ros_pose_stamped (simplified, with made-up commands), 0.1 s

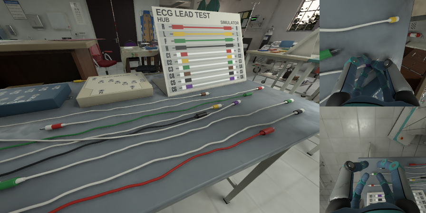R 396 -446 1020, -1 1 -100, 31 95 0, 29, tips 0 -22 123, 21 0 123, 0 21 123, -21 0 123. L 246 447 875, -21 57 -79, -85 30 44, 2, tips 0 3 120, 13 0 121, 0 -13 122, -7 0 122. Base. Head 8 34. Camera 164 12 1041, 82 11 -56, 14 -99 0
right_pose: {position: {x: 0.3955, y: -0.4460, z: 1.0204}, orientation: {x: -0.159, y: -0.987, z: -0.002, w: 0.005}}
right_gripper: {position: 0.0294}
right_thumb: {thumb_x: 0.0000, thumb_y: -0.0216, thumb_z: 0.1232}
right_index: {index_x: 0.0211, index_y: 0.0000, index_z: 0.1229}
right_middle: {middle_x: 0.0000, middle_y: 0.0213, middle_z: 0.1227}
right_ring: {ring_x: -0.0212, ring_y: 0.0000, ring_z: 0.1227}
left_pose: {position: {x: 0.2457, y: 0.4468, z: 0.8751}, orientation: {x: -0.500, y: 0.804, z: 0.315, w: 0.066}}
left_gripper: {position: 0.0020}
left_thumb: {thumb_x: 0.0000, thumb_y: 0.0026, thumb_z: 0.1197}
left_index: {index_x: 0.0128, index_y: 0.0000, index_z: 0.1213}
left_middle: {middle_x: 0.0000, middle_y: -0.0128, middle_z: 0.1216}
left_ring: {ring_x: -0.0072, ring_y: 0.0000, ring_z: 0.1221}
base: {forward: 0.0000, left: 0.0000, turn_left: 0.000}
head: {pan: 0.137, tilt: 0.599}

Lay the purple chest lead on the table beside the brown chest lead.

right_pose: {position: {x: 0.3957, y: -0.4461, z: 1.0203}, orientation: {x: -0.159, y: -0.987, z: -0.002, w: 0.005}}
right_gripper: {position: 0.0293}
right_thumb: {thumb_x: 0.0000, thumb_y: -0.0216, thumb_z: 0.1224}
right_index: {index_x: 0.0216, index_y: 0.0000, index_z: 0.1228}
right_middle: {middle_x: 0.0000, middle_y: 0.0216, middle_z: 0.1228}
right_ring: {ring_x: -0.0216, ring_y: 0.0000, ring_z: 0.1228}
left_pose: {position: {x: 0.2454, y: 0.4467, z: 0.8854}, orientation: {x: -0.500, y: 0.804, z: 0.315, w: 0.066}}
left_gripper: {position: 0.0274}
left_thumb: {thumb_x: 0.0000, thumb_y: 0.0216, thumb_z: 0.1237}
left_index: {index_x: 0.0218, index_y: 0.0000, index_z: 0.1233}
left_middle: {middle_x: 0.0000, middle_y: -0.0218, middle_z: 0.1236}
left_ring: {ring_x: -0.0212, ring_y: 0.0000, ring_z: 0.1231}
